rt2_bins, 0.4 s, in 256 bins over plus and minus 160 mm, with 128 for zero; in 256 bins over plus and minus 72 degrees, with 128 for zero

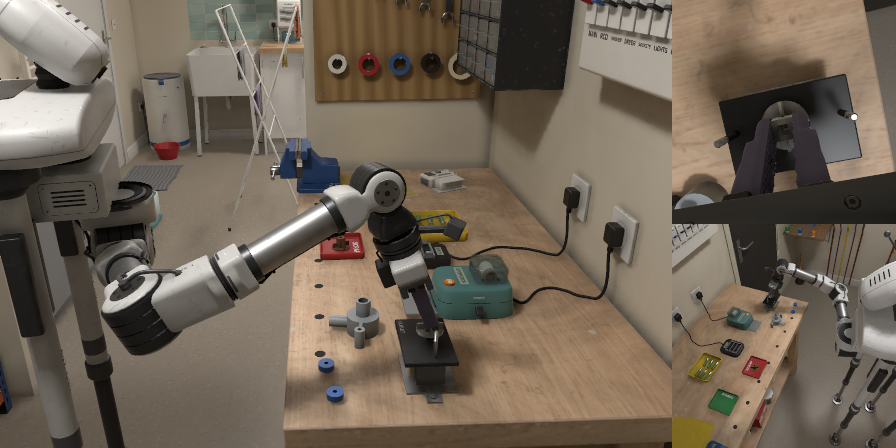R 722 -346 109, 36 -6 -93, -17 -99 0, 15. Base. Camera 424 -1111 597, 18 91 -38, 98 -20 -1

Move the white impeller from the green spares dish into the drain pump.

0 128 128 119 128 129 128 255 128 128 128
